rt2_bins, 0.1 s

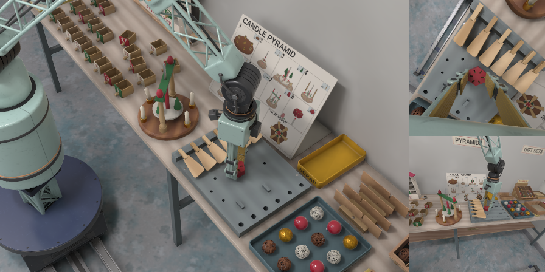R 210 -800 31, 0 0 -100, 99 16 0, 51. Base. Camera -647 -1267 1281, 54 37 -75, 56 -83 -1

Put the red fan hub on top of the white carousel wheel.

0 128 129 137 128 128 128 195 128 128 128
